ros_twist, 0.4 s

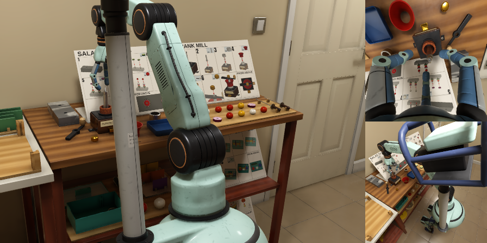R 538 31 178, -1 -1 -100, 72 70 -1, 61, tips 0 -39 146, 33 20 146, -33 19 146. Base. Camera -824 517 600, 80 -48 -37, -50 -86 4

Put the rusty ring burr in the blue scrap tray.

twist: {linear: {x: 0.015, y: 0.010, z: -0.164}, angular: {x: 0.00, y: 0.00, z: 0.02}}
gripper: {position: 0.059}
thumb: {thumb_x: 0.000, thumb_y: 0.003, thumb_z: 0.000}
index: {index_x: -0.005, index_y: -0.004, index_z: 0.000}
middle: {middle_x: 0.006, middle_y: -0.001, middle_z: 0.000}
cmd_vel: {linear: {x: 0.000, y: 0.000}, angular: {z: 0.000}}
